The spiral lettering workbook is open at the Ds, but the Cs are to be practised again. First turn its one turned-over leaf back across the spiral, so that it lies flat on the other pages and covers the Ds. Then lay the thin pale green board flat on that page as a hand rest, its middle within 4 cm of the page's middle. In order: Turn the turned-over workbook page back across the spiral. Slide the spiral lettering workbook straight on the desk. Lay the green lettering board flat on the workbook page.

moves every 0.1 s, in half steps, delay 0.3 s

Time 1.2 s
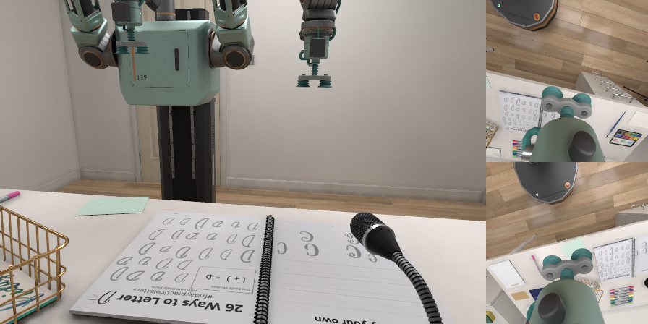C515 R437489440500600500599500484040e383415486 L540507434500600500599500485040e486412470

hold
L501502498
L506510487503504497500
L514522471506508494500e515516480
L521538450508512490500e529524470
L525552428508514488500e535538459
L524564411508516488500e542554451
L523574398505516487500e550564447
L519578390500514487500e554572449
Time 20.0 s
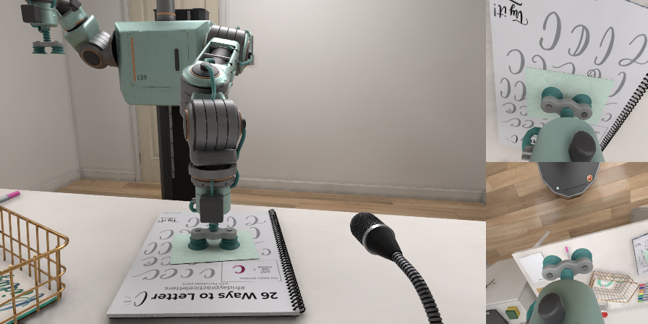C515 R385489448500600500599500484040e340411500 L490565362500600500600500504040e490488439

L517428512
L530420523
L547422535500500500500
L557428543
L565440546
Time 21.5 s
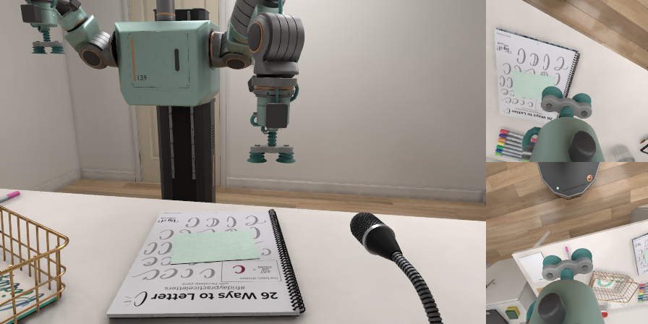C515 R385489448500600500599500484040e340411500 L513535379500600500600500504040e513444448

hold
hold
hold
hold
hold
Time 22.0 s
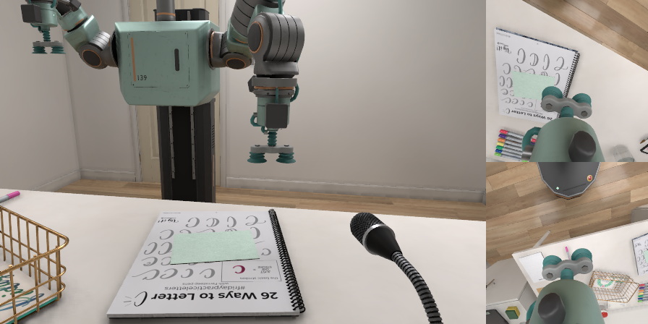C515 R385489448500600500599500484040e340411500 L513535379500600500600500504040e513444448

hold
hold
hold
hold
hold
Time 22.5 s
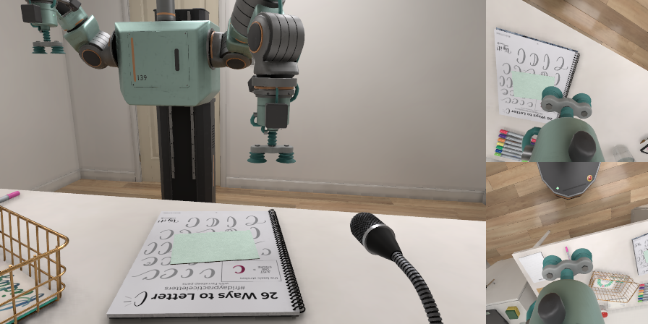C515 R386489448500600500599500484040e340411500 L513535379500600500600500504040e513444448

done
